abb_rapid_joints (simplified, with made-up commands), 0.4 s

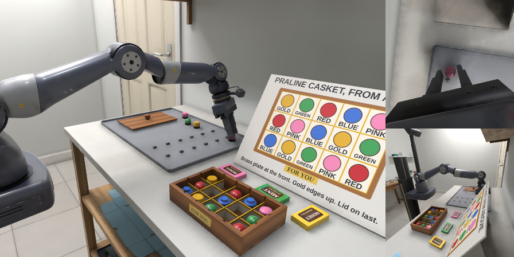R joints 9 80 15 -18 75 65, 765 -175 38, 12 -32 -94, -94 -34 0, 37. Torso joints 426. Base. Camera 9 -754 393, 65 68 -34, 72 -69 1
MoveAbsJ [8.6,80.3,15.4,-18.2,75.1,64.9], v10, fine, tool0;
g_MoveTo 36.7;
Set_torso [425.6];
Set_base [0.0,0.0,0.0];

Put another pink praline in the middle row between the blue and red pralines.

MoveAbsJ [8.7,80.0,16.8,-18.4,73.4,65.4], v20, fine, tool0;
g_MoveTo 24.7;
Set_base [0.1,0.2,0.0];
